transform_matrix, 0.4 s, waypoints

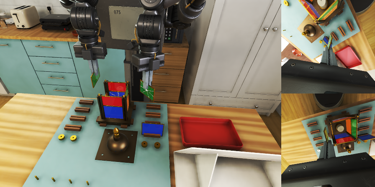R 464 -70 250, 0 -1 -100, -9 100 -1, 2. L 501 155 242, 15 1 -99, -69 72 -10, 2. Base. Camera 1005 224 610, -77 -14 -63, -19 98 1
right matrix: -0.996 -0.088 -0.001 0.464 -0.088 0.996 -0.006 -0.070 0.002 -0.006 -1.000 0.250; gripper: 0.002
left matrix: -0.708 -0.691 0.147 0.501 -0.698 0.716 0.007 0.155 -0.111 -0.097 -0.989 0.242; gripper: 0.002
base: 0.000 0.000 0.000

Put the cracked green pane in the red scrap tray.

right matrix: -0.996 -0.088 0.001 0.464 -0.088 0.996 0.000 -0.047 -0.001 0.000 -1.000 0.232; gripper: 0.000
left matrix: -0.383 -0.862 0.333 0.507 -0.909 0.416 0.032 0.283 -0.166 -0.290 -0.942 0.210; gripper: 0.000
